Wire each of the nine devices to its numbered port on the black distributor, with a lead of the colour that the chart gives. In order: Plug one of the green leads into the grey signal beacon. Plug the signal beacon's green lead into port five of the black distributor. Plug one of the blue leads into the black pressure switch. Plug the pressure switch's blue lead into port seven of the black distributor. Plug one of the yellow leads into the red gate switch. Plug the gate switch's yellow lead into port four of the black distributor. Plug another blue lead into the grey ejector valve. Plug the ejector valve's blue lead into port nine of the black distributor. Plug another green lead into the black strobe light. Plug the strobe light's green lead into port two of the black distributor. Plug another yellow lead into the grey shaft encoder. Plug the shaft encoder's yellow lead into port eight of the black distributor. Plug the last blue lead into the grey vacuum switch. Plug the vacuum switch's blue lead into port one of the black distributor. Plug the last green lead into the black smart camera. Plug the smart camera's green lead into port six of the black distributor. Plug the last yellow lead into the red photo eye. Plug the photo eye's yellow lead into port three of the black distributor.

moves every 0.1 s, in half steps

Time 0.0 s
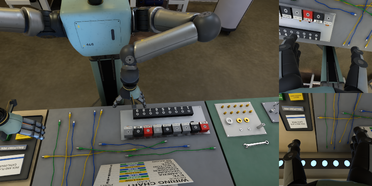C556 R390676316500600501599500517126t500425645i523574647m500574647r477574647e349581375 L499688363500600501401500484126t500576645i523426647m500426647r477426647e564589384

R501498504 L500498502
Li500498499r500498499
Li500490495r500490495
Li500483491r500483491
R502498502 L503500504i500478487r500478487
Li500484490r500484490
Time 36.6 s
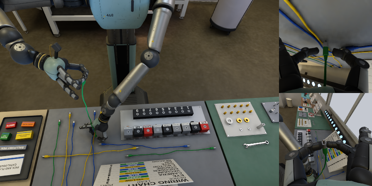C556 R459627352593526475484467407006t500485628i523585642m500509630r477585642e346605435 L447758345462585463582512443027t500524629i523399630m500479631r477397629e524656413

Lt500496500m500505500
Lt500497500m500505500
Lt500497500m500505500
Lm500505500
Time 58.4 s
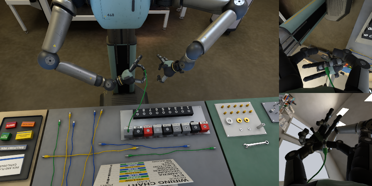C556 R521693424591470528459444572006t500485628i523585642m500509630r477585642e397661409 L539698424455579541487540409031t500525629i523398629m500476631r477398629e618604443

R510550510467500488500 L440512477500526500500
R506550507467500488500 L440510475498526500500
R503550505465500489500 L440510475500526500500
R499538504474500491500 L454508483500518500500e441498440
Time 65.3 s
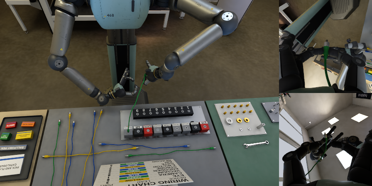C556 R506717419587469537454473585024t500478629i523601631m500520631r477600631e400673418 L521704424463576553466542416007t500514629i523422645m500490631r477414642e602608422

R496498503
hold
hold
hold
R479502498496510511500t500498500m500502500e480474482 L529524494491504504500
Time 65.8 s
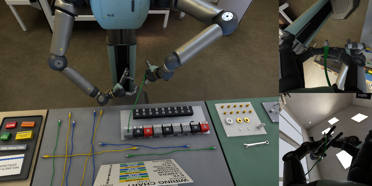C556 R506717419587469537454473585024t500478629i523601631m500520631r477600631e400673418 L521704424463576553466542416007t500514629i523422645m500490631r477414642e602608422

R460506494494520522500 L560548486483506507500
R451506490493524526500 L572554483482506510500
R449508492493524528500e426438486 L572556483480506510500
R449508492493522528500e423444501 L572556483479506508500e530528539
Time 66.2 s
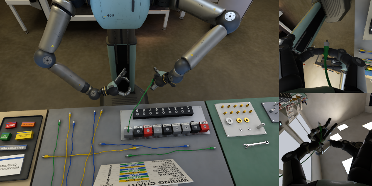C556 R497719417596487523474471592028t500476629i523601631m500522631r477601631e387660413 L536715420459580545459528413007t500514629i523422645m500490631r477414642e609611430

R449508492493522528500e425450513 L572554483481508508500e528532537
R451506491493522528500e431454520 L570554484481508508500e524534538
R449506492495524527500e432456528 L570556482479506508500
R451506491495524527500e437462533 L563552477481506508500
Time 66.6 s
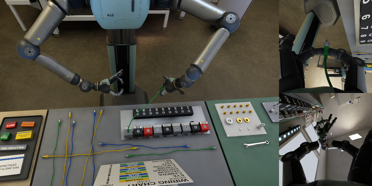C556 R486722414599509506497472596028t500476629i523601631m500522631r477601631e371650417 L551728416456583535453512412007t500514629i523422645m500490631r477414642e615617438

R454508493495522527500e442466538 L547542470485504507500
R451508491497522527500e446470544 L526534458491502504500
R449508490499522527500e448472547 L508526447494502501500
R451508491501522526500e454476546 L492518442
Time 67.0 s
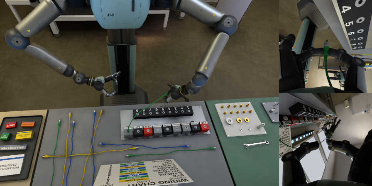C556 R476724412595529489519476595028t500476629i523601631m500522631r477601631e359643427 L558736407454583530451504413007t500514629i523422645m500490631r477414642e612621435

R451506491503522526500e460476545 L486514440
R451506491505522525500 L486512442
R451506491507524525500 L487508446
R453506491511524526500 L490504451
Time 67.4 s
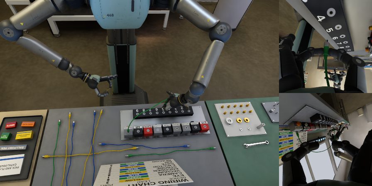C556 R465726409584547474539478589028t500476629i523601631m500522631r477601631e351638435 L555739393454583530450504413007t500514629i523422645m500490631r477414642e604624425

R453506491511524526500 L492500461
R454508493511522524500 L496498478
R454508493513522524500
R453506491513524526500
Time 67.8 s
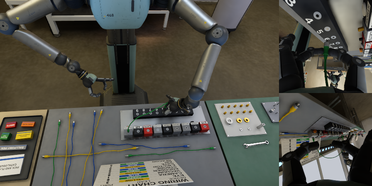C556 R454728407569564466558480579028t500476629i523601631m500522631r477601631e347632440 L554739388454584530451504413007t500514629i523422645m500490631r477414642e600625422

R455508491513524526500
R459510490513524524500
R463512487515524522500
R468516484517522521500 Lt500484490m500527478
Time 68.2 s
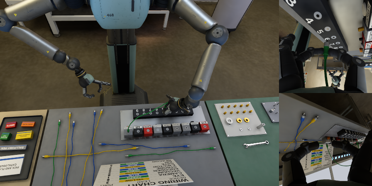C556 R444731404549579463575484565028t500476629i523601631m500522631r477601631e346630441 L554739388454584530451504413007t500514629i523422645m500490631r477414642e600625422

R476518482518522521500e518496458
R483522479520522518500
R491526475522522516500
R497530474524524516500
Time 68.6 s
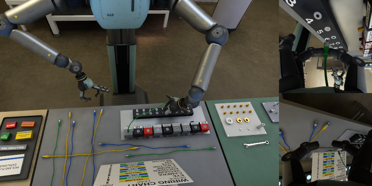C556 R440736399532589469586487550028t500476629i523601631m500522631r477601631e351630431 L554739388454584530451504413007t500514629i523422645m500490631r477414642e600625422

R500532471526524515500 L500498502
R502534471525524513500
R504534471525524513500
R504534471525524513500
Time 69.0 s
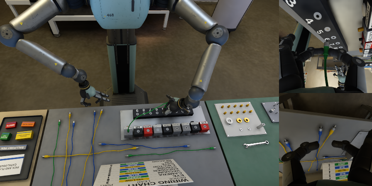C556 R440744393518597481594489531028t500476629i523601631m500522631r477601631e363634417 L554739388454584530451504413007t500514629i523422645m500490631r477414642e600625422

R504534471527524513500
R504534471527524513500e570514445
R503532473523522512500e566514454
R503520483514514507500
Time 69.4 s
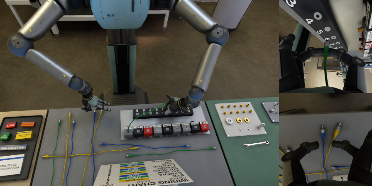C556 R440752386507600498599494512028t500476629i523601631m500522631r477601631e377637406 L554739388454584530451504413007t500514629i523422645m500490631r477414642e600625422

hold
hold
R498498502500500500500
hold
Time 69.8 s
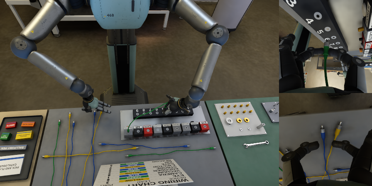C556 R440753386505600500599495510028t500476629i523601631m500522631r477601631e379637405 L554739388454584530451504413007t500514629i523422645m500490631r477414642e600625422

L500502502
R500498502 L500516502
L502528502500500502500
L500526502
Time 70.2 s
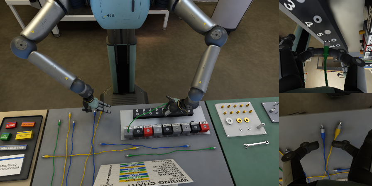C556 R440753386505600500599495510028t500476629i523601631m500522631r477601631e379637405 L555743388453583530451504413007t500514629i523422645m500490631r477414642e598627421

L500520502
L500516502
L500512502
L498510502
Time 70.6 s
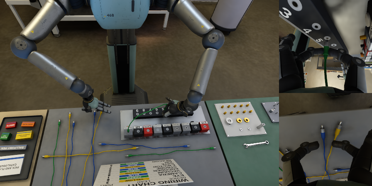C556 R440753386505600500599495510028t500476629i523601631m500522631r477601631e379637405 L555747388453583530451504413007t500514629i523422645m500490631r477414642e597630421

L498510502
L498510502
L500512502
L502514502
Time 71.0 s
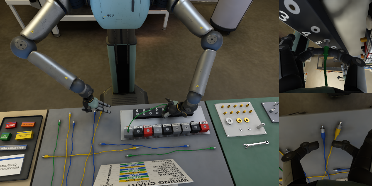C556 R440752386505600500599495510028t500476629i523601631m500522631r477601631e379637405 L555749388453583530451503413007t500514629i523422645m500490630r477414642e596631420

L503518504
L503522504
L503524505
Lt500484489m500527480
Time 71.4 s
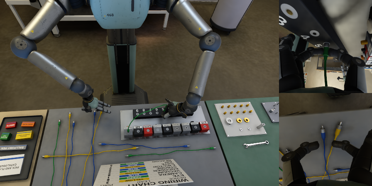C556 R440753386505600500599495510028t500476629i523601631m500522631r477601631e379637405 L555751388453583530451503413007t500514628i523422645m500489630r477414642e594633420

hold
hold
hold
hold
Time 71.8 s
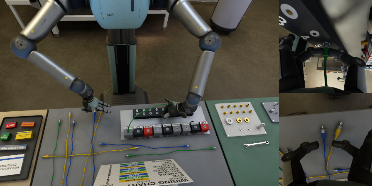C556 R440753386505600500599495510028t500476629i523601631m500522631r477601631e379637405 L555751388453583530451503413007t500514628i523422645m500489630r477414642e594633420

hold
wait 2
L503506504
L500498502
L500496502
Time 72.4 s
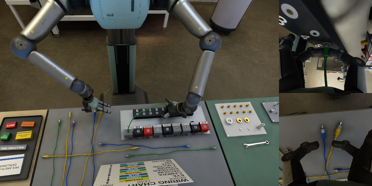C556 R440753386505600500599495510028t500476629i523601631m500522631r477601631e379638405 L555751388453583530451504413007t500514628i523422645m500490630r477414642e595633420

hold
hold
hold
hold
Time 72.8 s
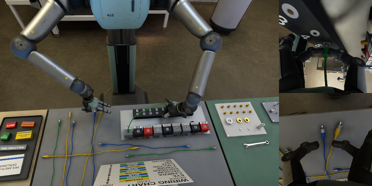C556 R440752385505600500599495510028t500476629i523601631m500522631r477601631e379637405 L555751388453583530451504413007t500514629i523422645m500490631r477414642e595633420

hold
Lt500491495m500515491r500499499
Lt500501500m500501500r500499500
Lm500500501
Lt500501500m500499500r500499499
Lt500501500
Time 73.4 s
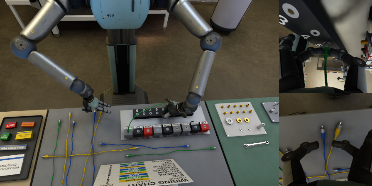C556 R440752386505600500599495510028t500476629i523601631m500522631r477601631e379637405 L555750388453583530451503413010t500516629i523422645m500489632r477414642e595632420

Li500498499m500499499
Lt500505499i500497499m500495499r500497499
Lt500509500i500488494m500490499r500491494
Li500486492r500489492
L498498502t500503500i500486492m500495500r500490492
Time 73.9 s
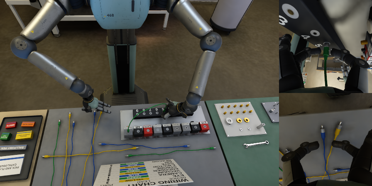C556 R440753386505600500599495510028t500476629i523601631m500522631r477601631e379637405 L555751388453583530451503413024t500522629i523413640m500481630r477408638e595633420

Lt500499500i500487491
Li500490492r500495496
L505488497r500496497
L516468491i500496496r500496497
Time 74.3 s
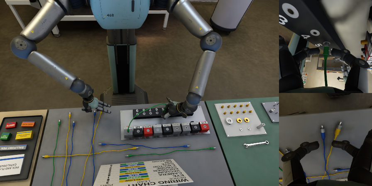C556 R440753386505600500599495510028t500476629i523601631m500522631r477601631e379637405 L555750387453583530451504413025t500522628i523402633m500480630r477404635e595632420

L524456487i500496496r500496497
L528452488i500493494r500496496
L533460502r500496496
L540474518500496500500i500496496r500497497
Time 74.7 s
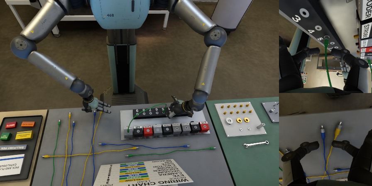C556 R440753386505600500599495510028t500476629i523601631m500522631r477601631e379637405 L562741385453583530451503413024t500522629i523399631m500480630r477400631e599626421

L534484538500488500500
L519490555500478500500
R498510511 L503494565500472500500
R494532522 L497494568500468500500
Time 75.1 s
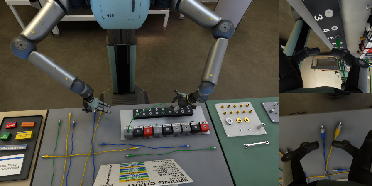C556 R440753386505600500599495510028t500476629i523601631m500522631r477601631e378638405 L566739395450583523464504407024t500522629i523398629m500480630r477398629e611623434

R493542526 L495492566500466502500
R494538520 L495494568500466502500
R496530511 L495494566500468500500
R499524506 L493494567500466500500
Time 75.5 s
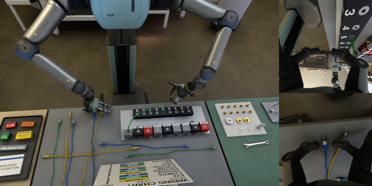C556 R439762390505600500599495510028t500476629i523601631m500522631r477601631e379643406 L565737409446583510488504401024t500522629i523398629m500480630r477398629e622623454

R498516502 L494494552500474500500
R496508501500500500500 L497496527500488502500
hold
L498500498500500500500
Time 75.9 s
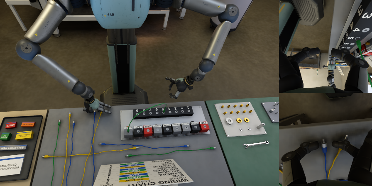C556 R440763390506600500599494510028t500476629i523601631m500522630r477601631e379644407 L564737416444583503500504400024t500522629i523398629m500480630r477398629e625622464

Rt500505500i500502498m500497501r500502498
Rt500506500m500496501
hold
Rt500504500m500496501
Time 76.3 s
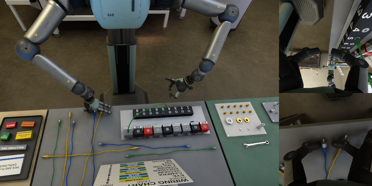C556 R440763390507600500599493510022t500481629i523600632m500520630r477600632e379644407 L564737416444583503500504400024t500522629i523398629m500480630r477398629e625622464

R496506501501500504500m500496501
Rt500502500m500496501
Rt500503500m500496501
hold
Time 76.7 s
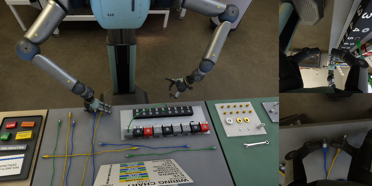C556 R440763390507600501599493510018t500483629i523600632m500518630r477600632e379643407 L564737416444583503500504400024t500522629i523398629m500480630r477398629e625622464

Rt500503499m500496500
Rt500504499m500496500
Rm500496500 L498498500
Rt500503500m500496501
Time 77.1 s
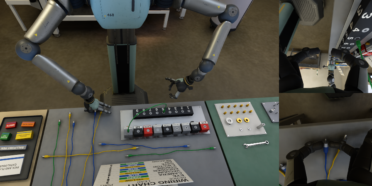C556 R439763390507600500599493510010t500486629i523600632m500514630r477600632e379643407 L564737416444583503500504400024t500522629i523398629m500480630r477398629e625622464

Rt500498500m500501501
R498506502t500501498i500502498m500498499r500502499
R498502502t500503497i500500499m500496498r500500499
R498494502t500504498i500499500r500499500
